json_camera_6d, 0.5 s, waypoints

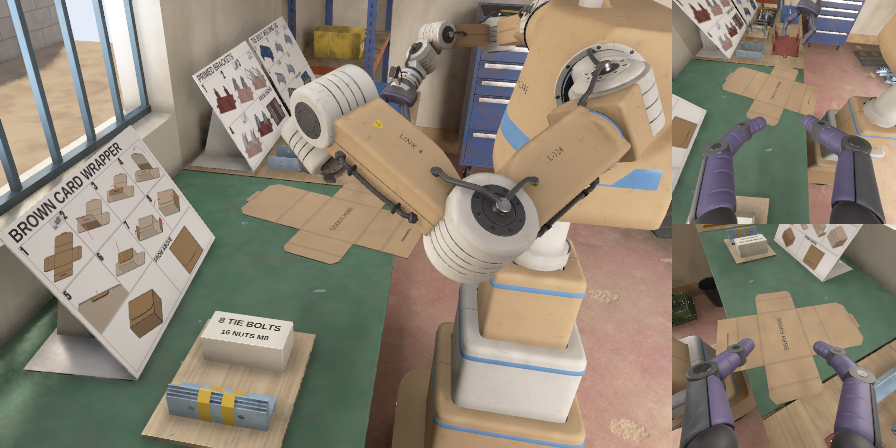R 98 -222 1281, -51 83 -21, -78 -34 53, 69, tips 0 -43 146, 0 43 147. L 5 -90 868, 12 5 99, 99 -1 -11, 41, tips 0 29 146, 0 -29 147. Base. Camera 664, 2 -85 -52
{"right": {"position": [0.098, -0.222, 1.281], "rotation": [-0.365, -0.436, -0.823, -0.777, -0.345, 0.527], "gripper": 0.069, "thumb": [0.000, -0.043, 0.146], "index": [0.000, 0.043, 0.147]}, "left": {"position": [0.005, -0.090, 0.868], "rotation": [-0.007, -0.998, 0.055, 0.993, -0.014, -0.115], "gripper": 0.041, "thumb": [0.000, 0.029, 0.146], "index": [0.000, -0.029, 0.147]}, "base": [0.000, 0.000, 0.000]}

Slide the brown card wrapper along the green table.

{"right": {"position": [0.053, -0.077, 1.279], "rotation": [-0.532, -0.620, -0.576, -0.291, -0.505, 0.813], "gripper": 0.070, "thumb": [0.000, -0.044, 0.146], "index": [0.000, 0.043, 0.147]}, "left": {"position": [0.005, -0.089, 0.867], "rotation": [-0.007, -0.999, 0.054, 0.993, -0.014, -0.115], "gripper": 0.042, "thumb": [0.000, 0.029, 0.146], "index": [0.000, -0.029, 0.146]}, "base": [0.000, 0.000, 0.000]}
